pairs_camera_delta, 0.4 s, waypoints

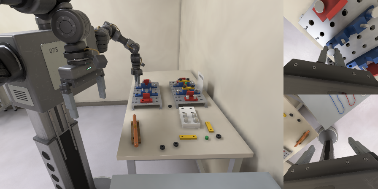R -152 25 479, 6 90 43, -42 41 -81, 110. L -37 -104 1406, 6 90 43, 57 33 -76, 23. Camera 611, -6 -90 -43

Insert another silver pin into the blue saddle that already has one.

R: position x=+0 y=+0 z=+0 | L: position x=+1 y=+8 z=+4 rotation rx=+0.0 ry=+0.0 rz=+0.1 grip=-23
